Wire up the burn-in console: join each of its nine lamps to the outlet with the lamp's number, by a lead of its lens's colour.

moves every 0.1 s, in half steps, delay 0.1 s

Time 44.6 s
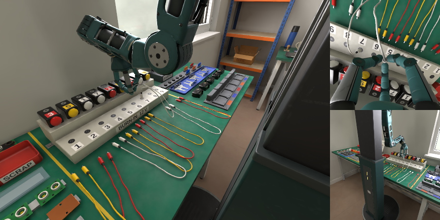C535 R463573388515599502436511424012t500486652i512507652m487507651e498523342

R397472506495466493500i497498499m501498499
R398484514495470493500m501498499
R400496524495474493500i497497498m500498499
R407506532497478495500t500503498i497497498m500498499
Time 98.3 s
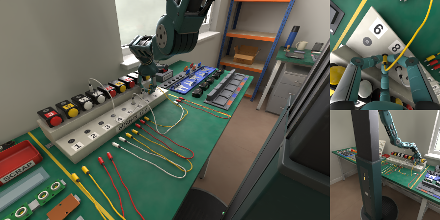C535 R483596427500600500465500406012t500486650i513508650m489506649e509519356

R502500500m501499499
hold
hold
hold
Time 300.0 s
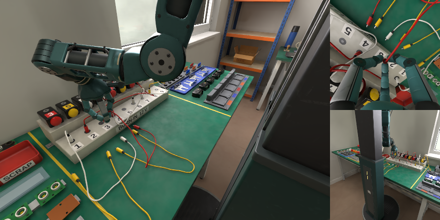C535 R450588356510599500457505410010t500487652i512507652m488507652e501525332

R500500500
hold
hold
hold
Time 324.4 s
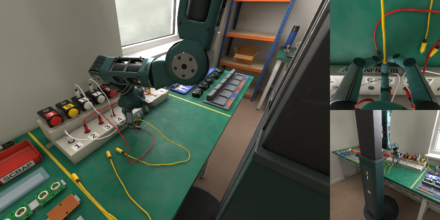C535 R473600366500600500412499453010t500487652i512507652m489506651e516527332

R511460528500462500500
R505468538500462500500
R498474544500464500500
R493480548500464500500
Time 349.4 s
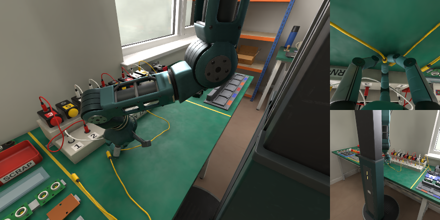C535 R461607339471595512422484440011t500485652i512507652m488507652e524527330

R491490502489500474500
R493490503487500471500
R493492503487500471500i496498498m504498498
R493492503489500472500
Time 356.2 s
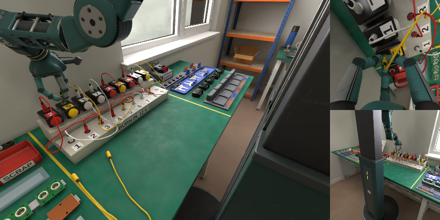C535 R407574371500600500499500400009t500486652i511507652m490506651e471510340

hold
R498500498
hold
hold
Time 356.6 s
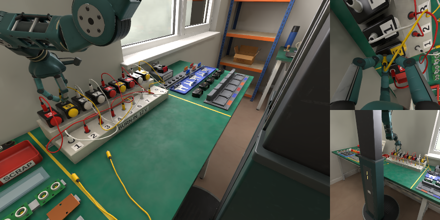C535 R406575371500600500499500400009t500486652i511507652m489506652e470509340

hold
R498500500t500507497i491494496m507498497
R498502500t500512493i485491490m514494492
Rt500516491i480488486m518491488
R498502500m517492489
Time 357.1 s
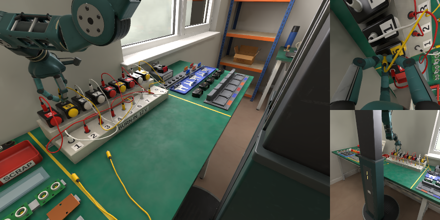C535 R406575371500600500499500400007t500487651i510506652m491505651e470509340

R498504500m517492490
R498508500i481488487m516492490
R498514500t500517491i478487485m519491488
R500520500t501519489i476485482m521489485
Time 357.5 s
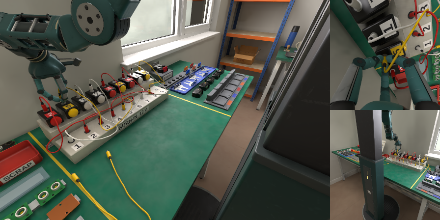C535 R406575371500600501499501400006t500488651i510506651m491505651e470509340

R500524500498500500500t501521487i473484479m524488483
R500528500i474484479m523488483
Ri474484480m523488483
Rm524486482
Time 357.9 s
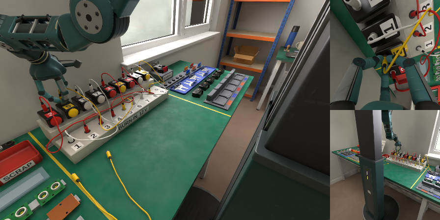C535 R406578371500600500499500400005t500488651i510506651m492505650e469508340

R500518500
hold
hold
R500506500
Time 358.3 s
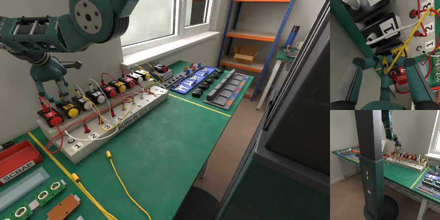C535 R406578371500600500499500400005t500488651i510506651m492505650e469508340

R500498500
R500498500
hold
hold
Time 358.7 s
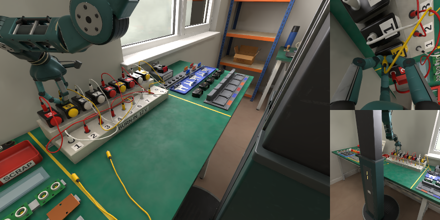C535 R406577371501600500499500400006t500488651i510506651m492505650e470509340

Rt500518490i477487484m521488485
R500500500t500511495i485491491m513492492
Rt500504498i495497497m505497497
Rt500500499i500500499m499500500
Rt500499500i501500500
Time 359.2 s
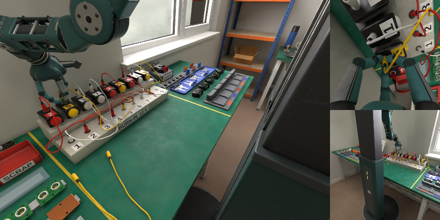C535 R406577371500600500499500400010t500486651i512507652m490506651e470509340

Rt500499500i501501500m499501500
Rt500498500i501501500m498501500
R500502500t500494500i505503500m494503500
Rt500492500i507504500m492505500
Rt500494501m493504501
Ri504502501
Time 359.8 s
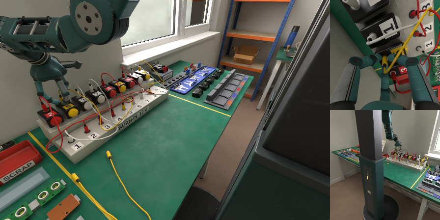C535 R406578371500600500499500400021t500480652i516509652m485509651e470509340

R500492500m498501501
R500456500
R502420498500502500500t500503500i498499500m501499501
R513412482500508502500t500505500i496497500m503498500
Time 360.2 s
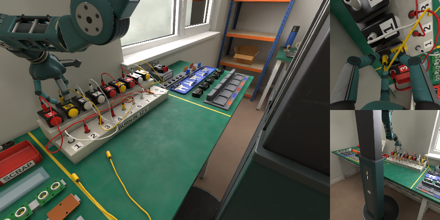C535 R406572371500600500499500400028t500477653i520511653m481511652e471509340

R528430460500518502500t500506498i493496497m507496497
R544460435502528502500t500502500i498499500m502499500
R554484416501532504500t500504499i495497498m505497498
R560504407502526513500t500511495i486492493m513492493
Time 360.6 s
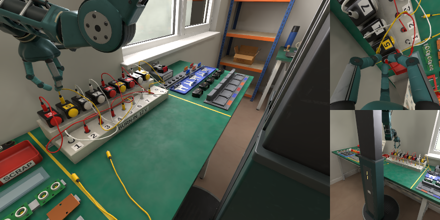C535 R412560362498600501485500401018t500483652i515509651m485509651e477514334

R558514407500516524500t500501499i498499499m502499499
R553528408495514530500t500495502i505503503m495503503
R546536413488516530500
R535534429487516524500
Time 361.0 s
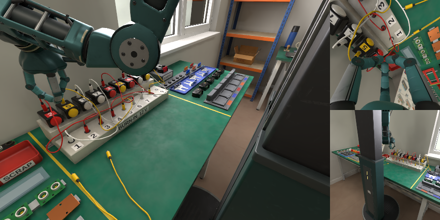C535 R423563343480598500472495404013t500484651i512507651m488507651e495523328

R526526446487514518500
R519522455485514514500
R519524455486514512500
R520526457486516510500
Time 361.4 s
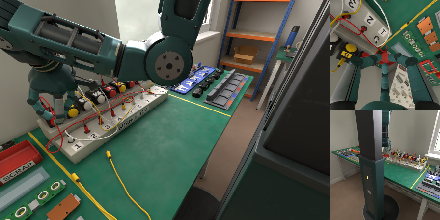C535 R428568331467594494464482409018t500482652i515509652m485509652e505526327

R520526459486518508500
R520526459485520505500
R517528460485520505500
R512536466487522502500
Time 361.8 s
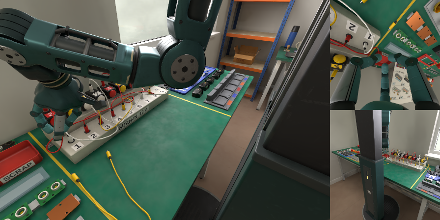C535 R432574322461592490453471416018t500482652i515509652m485509652e510526327

R509542471491524496500
R509546475491526492500
R508546477492524490500
R503546484496520487500
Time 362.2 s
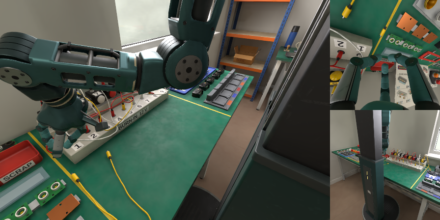C535 R434583316462592491439467428018t500482652i515509652m485509652e509526326

R498548489501516482500
R495550495504512478500
R494546497506510479500
R496530499504508487500
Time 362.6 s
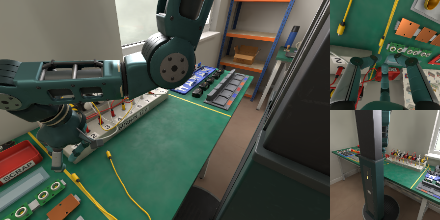C535 R434593314473596495428477435018t500482652i515509652m485509652e498524323

hold
hold
hold
hold
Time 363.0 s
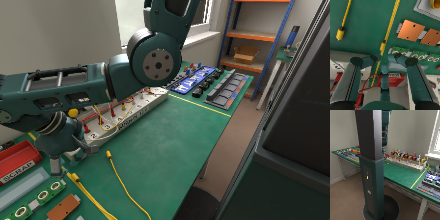C535 R434595314477597498425480437018t500482652i515509652m485509652e496523322

R505512497504512501500
R507526493508524499500
R508534491512530500500
R507534493512530500500
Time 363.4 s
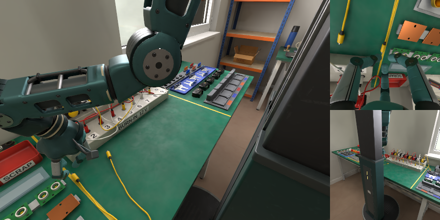C535 R435599314477597504419483444018t500482652i515509652m485509652e494522320

R509532494512530500500
R509530496510528500500
R507524497506518501500
R502518498
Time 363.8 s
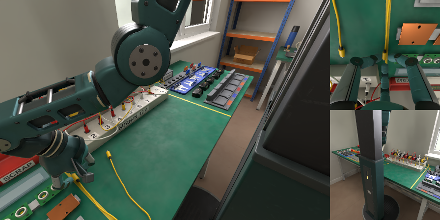C535 R437605313478596516410486459018t500482652i515509652m485509652e490520318

R500514502
R495510503
R495508505
R495506507t500502500i498499500m500500501
